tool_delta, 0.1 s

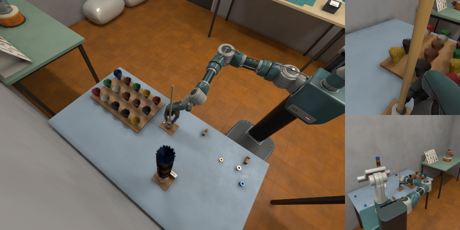R 36 829 435, -17 89 -42, -93 -1 37, 10, tips 16 29 124, 15 62 126, 7 45 62, -10 43 56, -22 41 51. Base. Camera 898, 6 87 49, 100 -6 0

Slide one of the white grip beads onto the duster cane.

R496500508500500500498t500500500i500499500m500500500r500500500l501499501 B500500500
